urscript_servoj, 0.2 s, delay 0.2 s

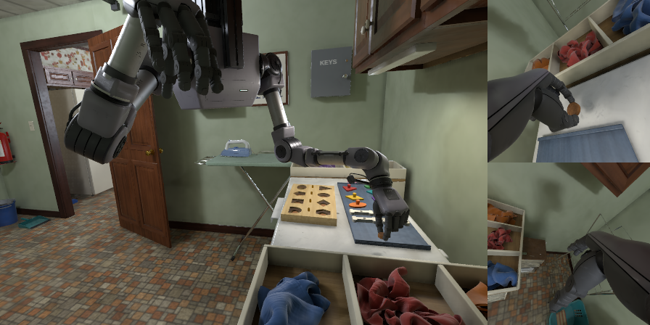R joints 36 42 127 48 -115 26, 487 -386 488, 0 0 -100, 100 0 0, 96, tips 15 -12 123, 26 105 124, 5 106 125, -16 106 122, -40 102 103. L joints 13 0 83 25 -67 -43, 538 202 63, 2 -1 -100, -78 63 -3, 13, tips 15 -25 125, 22 -63 126, 5 -44 68, -11 -41 61, -27 -39 55. Torso joints 792. Base. Camera 797 -548 460, -75 62 -22, 64 76 -5
servoj([0.6248, 0.7321, 2.2124, 0.8336, -2.0121, 0.4591]) # right
rq_move(0) # right
set_thumb([0.015, -0.012, 0.123]) # right
set_index([0.026, 0.105, 0.124]) # right
set_middle([0.005, 0.106, 0.125]) # right
set_ring([-0.016, 0.106, 0.122]) # right
set_little([-0.040, 0.102, 0.103]) # right
servoj([0.2311, 0.0052, 1.4554, 0.4410, -1.1680, -0.7471]) # left
rq_move(219) # left
set_thumb([0.015, -0.025, 0.125]) # left
set_index([0.022, -0.063, 0.126]) # left
set_middle([0.005, -0.044, 0.068]) # left
set_ring([-0.011, -0.041, 0.061]) # left
set_little([-0.027, -0.039, 0.055]) # left
set_torso([0.792])
set_base([0.000, 0.000, 0.0000])

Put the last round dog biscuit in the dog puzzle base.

servoj([0.6240, 0.7320, 2.2133, 0.8325, -2.0121, 0.4591]) # right
servoj([-0.1352, -0.0049, 1.8514, 0.1061, -1.0656, -0.1687]) # left
rq_move(255) # left
set_thumb([0.016, -0.031, 0.124]) # left
set_index([0.022, -0.058, 0.125]) # left
set_middle([0.005, -0.044, 0.067]) # left
set_ring([-0.011, -0.041, 0.060]) # left
set_base([0.000, 0.000, -0.0001])
